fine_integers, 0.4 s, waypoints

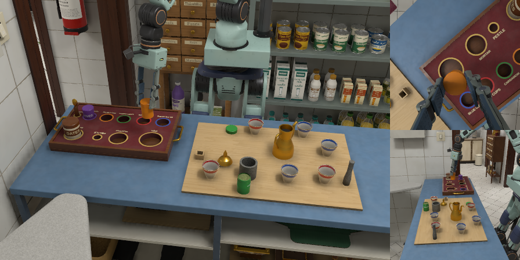R 521 -249 180, 19 -9 -98, -44 -90 0, 41. Base. Camera 1681 76 904, -81 -11 -58, -14 99 0
52121,-24887,17957,29951,-7026,3180,4092,0,0,0

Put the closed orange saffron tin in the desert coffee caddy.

45498,-38135,14866,28354,-10999,3004,2993,4,1,0
